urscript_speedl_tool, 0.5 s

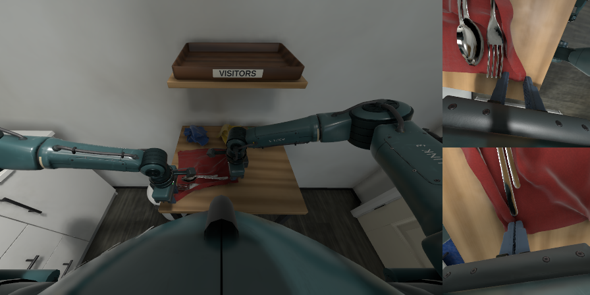R 48 520 312, 0 100 0, -8 0 100, 2. L -174 523 231, 1 100 0, -2 0 -100, 27. Base. Head 0 48. Camera 536, 0 74 67, 100 0 0

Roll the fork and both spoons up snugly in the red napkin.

speedl(in_tool([0.000, 0.000, 0.000, 0.00, 0.00, 0.00]), a=5) # right
rq_move(249) # right
speedl(in_tool([0.001, -0.001, 0.004, 0.00, 0.00, 0.00]), a=5) # left
rq_move(203) # left
set_base([0.000, 0.000, 0.000])
set_head([0.00, 0.00])
